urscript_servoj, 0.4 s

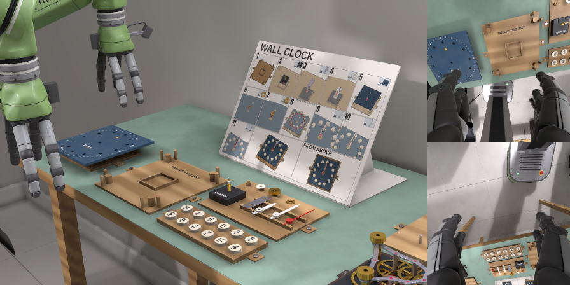R joints 30 -43 78 81 112 157 -7, 343 -345 209, 0 0 -100, 0 100 0, 126, tips 18 -74 147, 18 74 147, -18 74 147, -18 -74 147. L joints -20 46 -2 67 124 143 -126, 607 4 209, 0 0 -100, 0 -100 0, 126, tips 18 74 147, 18 -74 147, -18 -74 147, -18 74 147. Torso joints 839. Base. Camera 183 -1317 588, 41 84 -35, 89 -46 -6
servoj([0.5159, -0.7461, 1.3597, 1.4110, 1.9631, 2.7351, -0.1242]) # right
rq_move(0) # right
set_thumb([0.018, -0.074, 0.147]) # right
set_index([0.018, 0.074, 0.147]) # right
set_middle([-0.018, 0.074, 0.147]) # right
set_ring([-0.018, -0.074, 0.147]) # right
servoj([-0.3536, 0.8046, -0.0367, 1.1621, 2.1561, 2.5018, -2.2033]) # left
rq_move(0) # left
set_thumb([0.018, 0.074, 0.147]) # left
set_index([0.018, -0.074, 0.147]) # left
set_middle([-0.018, -0.074, 0.147]) # left
set_ring([-0.018, 0.074, 0.147]) # left
set_torso([0.839])
set_base([0.000, 0.000, 0.0000])

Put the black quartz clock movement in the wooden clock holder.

servoj([0.5144, -0.7367, 1.3575, 1.4020, 1.9628, 2.7347, -0.1228]) # right
servoj([-0.3531, 0.8138, -0.0425, 1.1512, 2.1656, 2.4893, -2.1939]) # left
set_base([0.049, -0.051, 0.0518])
